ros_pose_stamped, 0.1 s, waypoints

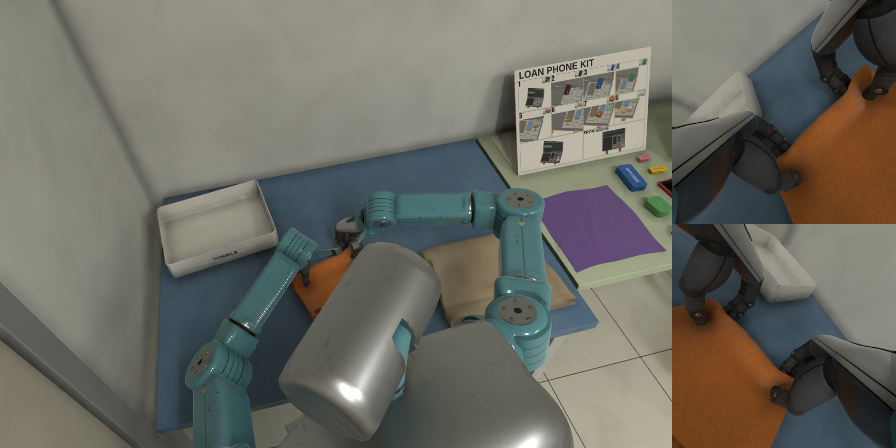R 564 -222 824, -13 5 -99, 98 13 -12, 13, tips 16 37 121, 21 63 123, 4 66 124. L 572 -82 823, -15 -1 -99, -98 12 14, 28, tips 15 -25 124, 21 -68 125, 4 -69 125. Base. Camera -79 161 1781, 59 -32 -75, -53 -85 -6
right_pose: {position: {x: 0.5644, y: -0.2222, z: 0.8245}, orientation: {x: -0.657, y: -0.750, z: 0.024, w: 0.066}}
right_gripper: {position: 0.0128}
right_thumb: {thumb_x: 0.0165, thumb_y: 0.0367, thumb_z: 0.1211}
right_index: {index_x: 0.0210, index_y: 0.0629, index_z: 0.1233}
right_middle: {middle_x: 0.0042, middle_y: 0.0662, middle_z: 0.1235}
left_pose: {position: {x: 0.5718, y: -0.0818, z: 0.8229}, orientation: {x: 0.663, y: -0.744, z: -0.044, w: 0.060}}
left_gripper: {position: 0.0280}
left_thumb: {thumb_x: 0.0153, thumb_y: -0.0254, thumb_z: 0.1243}
left_index: {index_x: 0.0211, index_y: -0.0681, index_z: 0.1250}
left_middle: {middle_x: 0.0040, middle_y: -0.0686, middle_z: 0.1251}
base: {forward: 0.0000, left: 0.0000, turn_left: 0.000}

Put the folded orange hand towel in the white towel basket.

right_pose: {position: {x: 0.5626, y: -0.2228, z: 0.8247}, orientation: {x: -0.657, y: -0.752, z: 0.006, w: 0.051}}
right_gripper: {position: 0.0000}
right_thumb: {thumb_x: 0.0168, thumb_y: 0.0441, thumb_z: 0.1190}
right_index: {index_x: 0.0210, index_y: 0.0570, index_z: 0.1218}
right_middle: {middle_x: 0.0044, middle_y: 0.0630, middle_z: 0.1228}
left_pose: {position: {x: 0.5689, y: -0.0817, z: 0.8236}, orientation: {x: 0.664, y: -0.746, z: -0.027, w: 0.045}}
left_gripper: {position: 0.0069}
left_thumb: {thumb_x: 0.0163, thumb_y: -0.0420, thumb_z: 0.1202}
left_index: {index_x: 0.0206, index_y: -0.0575, index_z: 0.1225}
left_middle: {middle_x: 0.0040, middle_y: -0.0636, middle_z: 0.1236}
base: {forward: 0.0002, left: 0.0000, turn_left: 0.000}
